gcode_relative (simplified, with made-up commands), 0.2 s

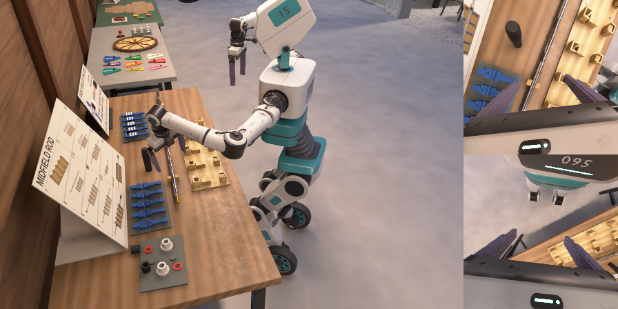R 303 -36 264, 0 0 -100, 0 100 0, 128. L 399 504 108, 5 -26 -96, -39 -89 22, 128. Base. Camera -298 1516 994, 31 -75 -59, -93 -37 -2

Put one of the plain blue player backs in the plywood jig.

T2 G91 G1 X9.2 Y3.1 Z1.9 A3.3 B2.1 C5.3 S128.0
